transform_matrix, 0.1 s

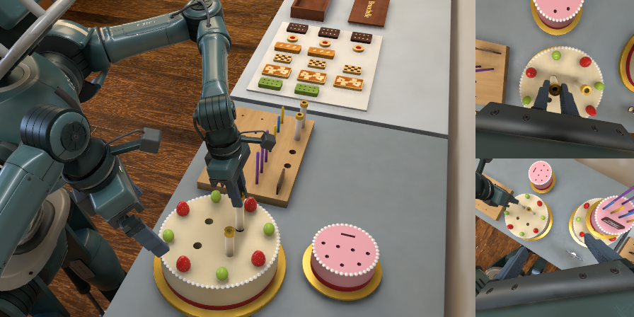R 327 -236 1250, 36 21 -91, 51 -86 0, 110. L 442 26 1043, 21 -5 -98, -24 -97 0, 21. Base. Camera 504 -745 1822, -6 75 -66, 100 9 0
right matrix: 0.783 0.508 0.360 0.327 0.463 -0.862 0.209 -0.236 0.416 0.003 -0.909 1.250; gripper: 0.110
left matrix: 0.947 -0.238 0.214 0.442 -0.233 -0.971 -0.050 0.026 0.220 -0.003 -0.975 1.043; gripper: 0.021
base: 0.000 0.000 0.000

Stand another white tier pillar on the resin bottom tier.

left matrix: 0.947 -0.238 0.215 0.442 -0.233 -0.971 -0.050 0.026 0.220 -0.003 -0.975 1.037; gripper: 0.016
